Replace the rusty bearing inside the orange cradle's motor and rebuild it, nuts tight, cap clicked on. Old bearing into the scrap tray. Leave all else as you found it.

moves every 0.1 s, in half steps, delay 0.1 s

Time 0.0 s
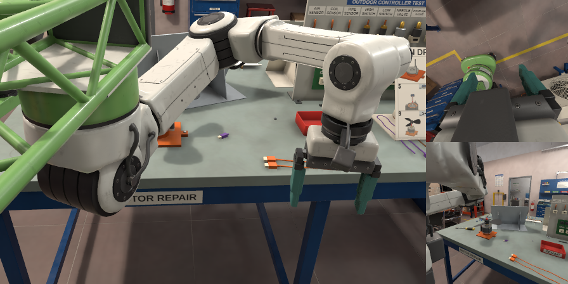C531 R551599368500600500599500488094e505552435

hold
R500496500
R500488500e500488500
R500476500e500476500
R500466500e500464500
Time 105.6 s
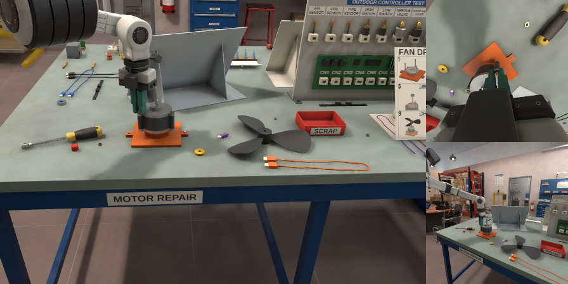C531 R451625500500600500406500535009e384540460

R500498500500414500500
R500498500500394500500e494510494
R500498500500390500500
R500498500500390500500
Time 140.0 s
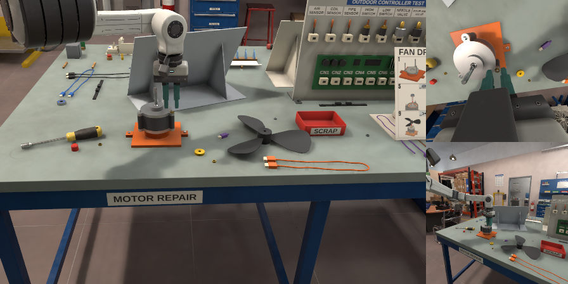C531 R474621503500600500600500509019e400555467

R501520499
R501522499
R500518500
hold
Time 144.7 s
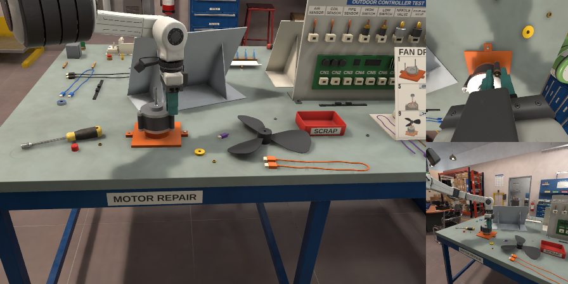C531 R474625503500600500519500402019e401550469

R500500500500610500500
R500500500501610499500e501484504
R500498500501610499500
R501498499500610500500
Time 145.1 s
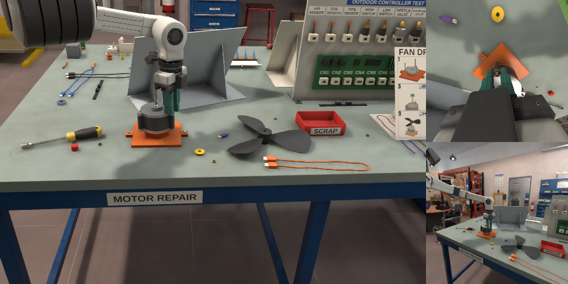C531 R474625503500600500442500418019e401547470

R501498499500610500500e506486506
R500500500500610500500
R497500500501610499500e500484503
R500500500501610499500
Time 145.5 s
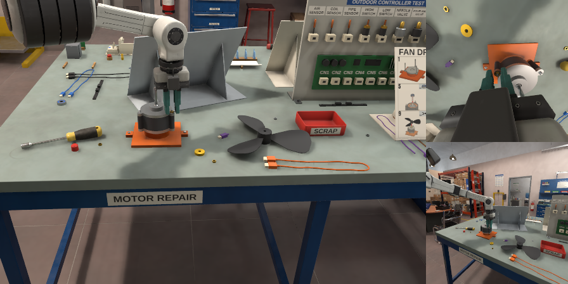C531 R474625503500600500400500495019e402543471

R500498500500604500500
R501500499500566500500
R500500500500524500500
R499500499500504500500
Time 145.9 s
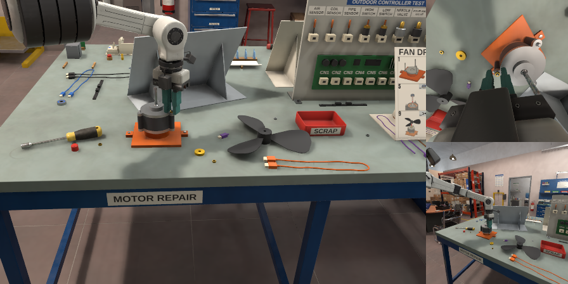C531 R474625503500600500410500543019e402542471

hold
R500498500500500500481
hold
hold
hold
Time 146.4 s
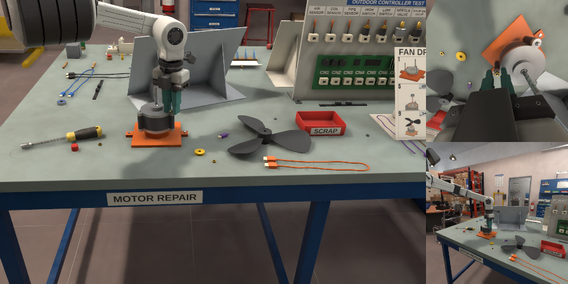C531 R474625503500600500410500544012e402542471

hold
hold
R500500500500492500500
R500500500500454500500e500500500
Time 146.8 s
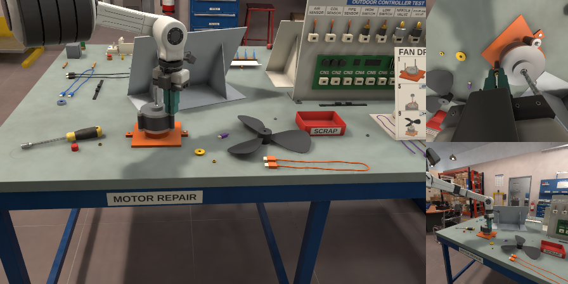C531 R474625503500600500409500542009e402542471

R500500500500416500500
R501500499500396500500e497508497
R501500499500392500500
R501500499500390500500e497510497
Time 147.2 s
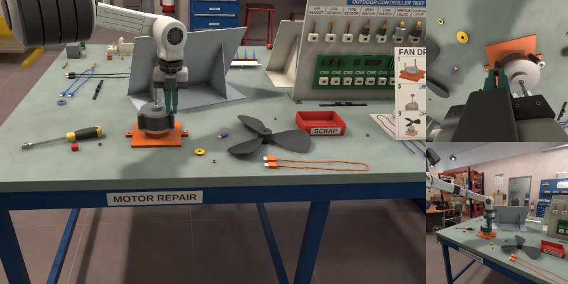C531 R474625503500600500403500474009e401543471

R501500499500390500500
R501500499500392500500
R501500499499392499500e499516496
R501500499499390499500
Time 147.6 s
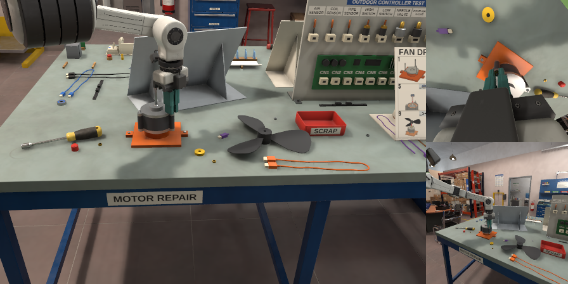C531 R474625503500600500451500413009e401546470

R501500499500390500500e499514496
R501500499500392500500
R503500500500392500500e499514496
R503500500499392499500
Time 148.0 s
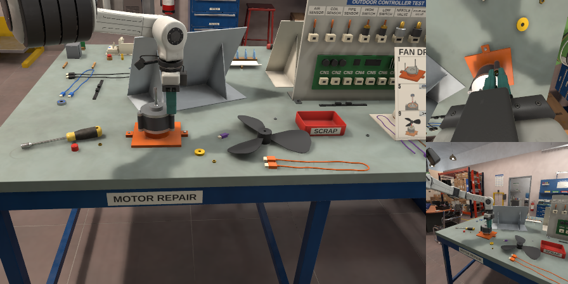C531 R474625503500600500528500404009e401549469

R503500500499390499500e496518493
R501500501500390500500
R501500501500390500500
R501500501500392500500e499520493
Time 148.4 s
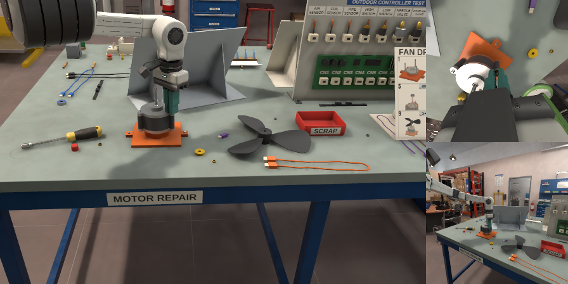C531 R474625503500600500589500453009e400554467

R501500501501392499500
R501500501501390499500e500522492
R501498501500390500500
R501498501500392500500e500524492
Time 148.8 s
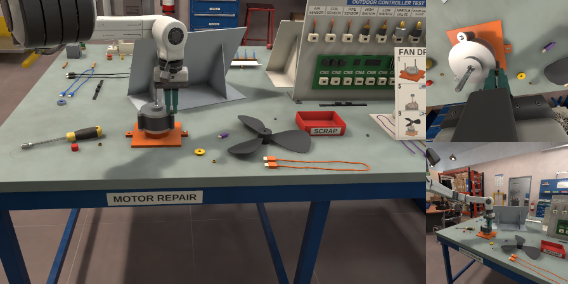C531 R474625503499600500595501531009e401558466

R501498501501392499500
R501498501501390499500e502526490
R500498500500390500500
R500498500500390500500e502526487
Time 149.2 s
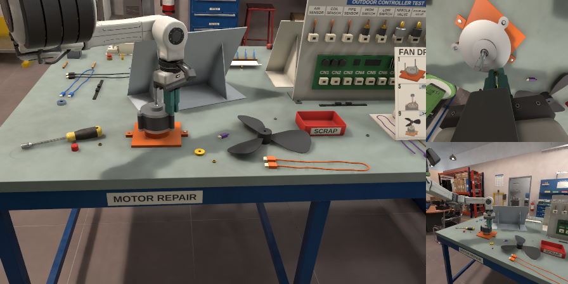C531 R474625503500600500544500590009e401564464

R500498500500398500510
R500498500500436500500
R500498500500476500500
hold
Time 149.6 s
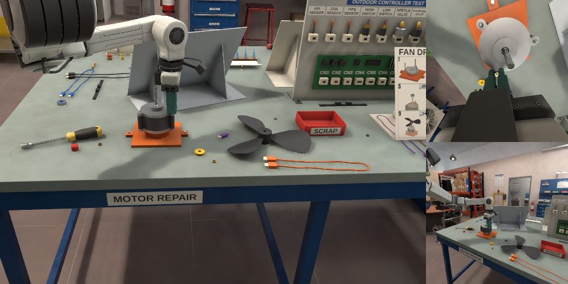C531 R474625503500600500497500600009e402568462

hold
hold
R500500500500508500500
R500500500500544500500e494484506
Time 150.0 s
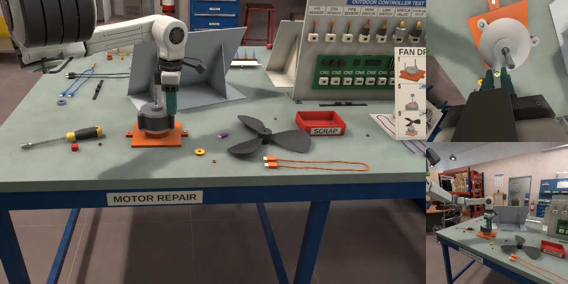C531 R474625503500600500498500600019e402568462

R501500499500584500500
R501500499500606500500e494470511
R500500500499610499500
R500498500500610500500e494468511
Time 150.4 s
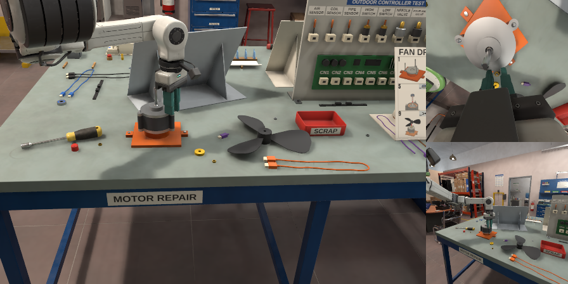C531 R474625503500600500563500577019e401562464

R500500500500610500500
R501498499500610500500
R500500500500610500500e496476507
R500498500500610500500
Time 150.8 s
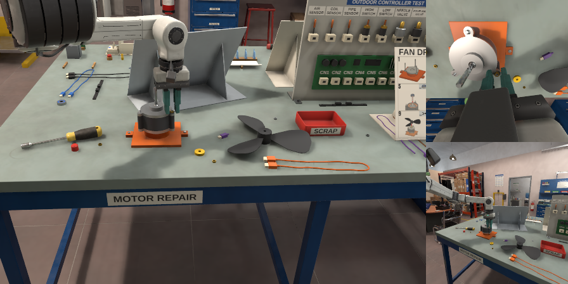C531 R474625503500600500598500518019e401558466

R499498499500610500500e498476507
R499500499500610500500
R500500500500610500500e497478506
R500500500500610500500
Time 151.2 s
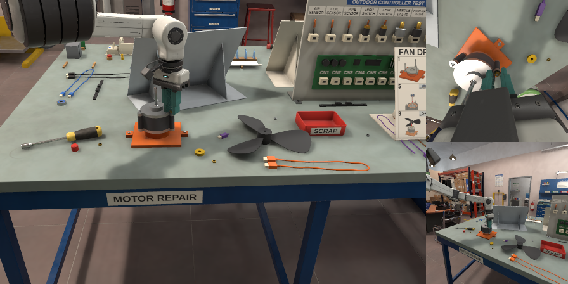C531 R474625503500600500575500434019e400552468

R500498500500610500500e501478507
R500498500500610500500
R500498500500610500500
R501500499500610500500e503484506
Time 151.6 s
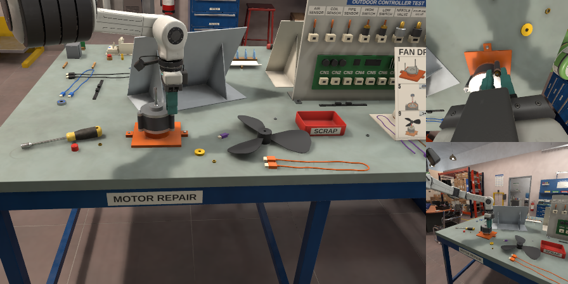C531 R474625503500600500504500400019e401549469

R500500500500610500500
R500498500500610500500e501484504
R500500500501610499500
R500500500501610499500e501482504
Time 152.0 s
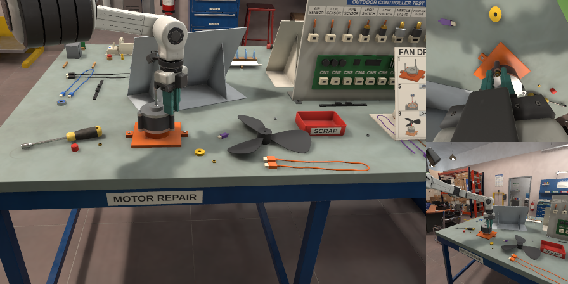C531 R474625503500600500438500421019e401546470

R499500499500610500500
R501498499500610500500
R500498500500610500500e504488504
R500498500500610500500
